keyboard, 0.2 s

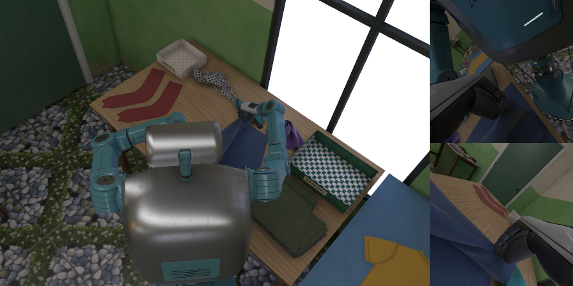R 176 1424 1155, -16 98 14, -74 -21 64, 0, tips 16 44 122, 20 57 125, 5 58 124. L -48 1350 833, -3 100 3, -75 -4 66, 0, tips 17 -44 123, 22 -57 125, 4 -52 123. Base. Camera 1538, 2 82 58, 100 -3 0

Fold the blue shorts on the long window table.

R> a9 r6 w8 k2 e1 l2 L> a18 r15 w16
